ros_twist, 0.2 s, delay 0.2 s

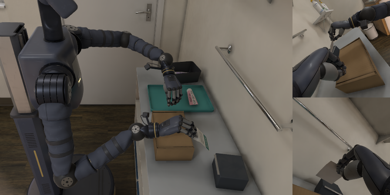R 579 -261 956, 89 -15 -42, 42 -7 91, 0, tips 15 40 123, 20 51 125, 4 51 125, -12 50 121, -28 49 109. L 540 -32 920, 4 -34 -94, -9 93 -34, 0, tips 15 -41 124, 21 -51 126, 4 -50 125, -13 -51 122, -27 -53 109. Base. Camera 258 -911 1611, 15 79 -59, 99 -14 6

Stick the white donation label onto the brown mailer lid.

right_twist: {linear: {x: -0.103, y: 0.172, z: 0.000}, angular: {x: 0.00, y: 0.00, z: 0.14}}
right_gripper: {position: 0.000}
right_thumb: {thumb_x: -0.003, thumb_y: 0.006, thumb_z: -0.001}
right_index: {index_x: 0.000, index_y: 0.000, index_z: 0.000}
right_middle: {middle_x: -0.001, middle_y: -0.006, middle_z: -0.003}
right_ring: {ring_x: 0.000, ring_y: -0.005, ring_z: 0.003}
right_little: {little_x: 0.000, little_y: 0.000, little_z: 0.000}
left_twist: {linear: {x: 0.000, y: 0.000, z: 0.000}, angular: {x: 0.00, y: 0.00, z: 0.00}}
left_gripper: {position: 0.000}
left_thumb: {thumb_x: 0.000, thumb_y: 0.000, thumb_z: 0.000}
left_index: {index_x: 0.000, index_y: 0.000, index_z: 0.000}
left_middle: {middle_x: 0.000, middle_y: 0.000, middle_z: 0.000}
left_ring: {ring_x: 0.000, ring_y: 0.000, ring_z: 0.000}
left_little: {little_x: 0.000, little_y: 0.000, little_z: 0.000}
cmd_vel: {linear: {x: 0.000, y: 0.000}, angular: {z: 0.00}}
